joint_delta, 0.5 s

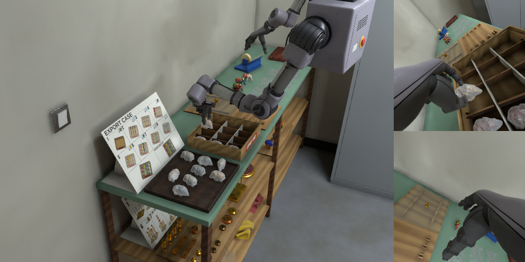R joints -47 140 122 8 -28 133, 507 -299 345, 0 0 -100, 100 0 0, 96, tips 15 -12 123, 26 105 124, 5 106 125, -16 106 122, -40 102 103. L joints 19 0 81 36 -87 -72, 515 167 110, 3 -2 -100, -28 96 -2, 14, tips 14 -27 124, 22 -68 125, 5 -45 63, -12 -42 56, -28 -40 52. Torso joints 670. Base. Camera -467 1587 1081, 51 -69 -51, -81 -59 0

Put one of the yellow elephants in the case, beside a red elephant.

Rt500500500 L511501397506579453486t505478493i498521493m500500500r500500500l500501501
